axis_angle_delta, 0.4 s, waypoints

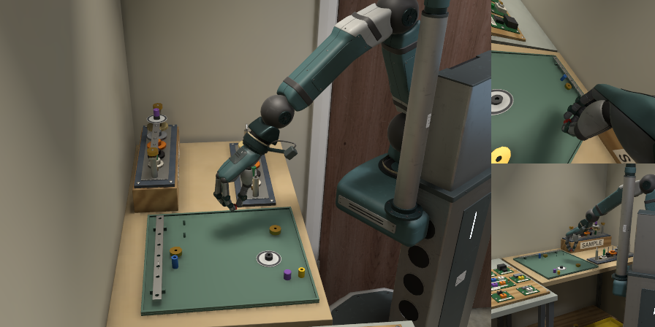R 188 494 883, 0 1 -100, 29 96 1, 5, tips 15 36 125, 24 56 125, 6 56 125. Base. Camera -689 1231 1641, 65 -57 -49, -66 -75 0

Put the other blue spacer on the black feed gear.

position: 9.9 -10.9 1.9; rotation: -0.03 -0.01 -1.00 16.1; gripper: 0.0; thumb: 0.2 0.7 -0.2; index: -0.1 -0.4 -0.2; middle: 0.0 -0.3 -0.1
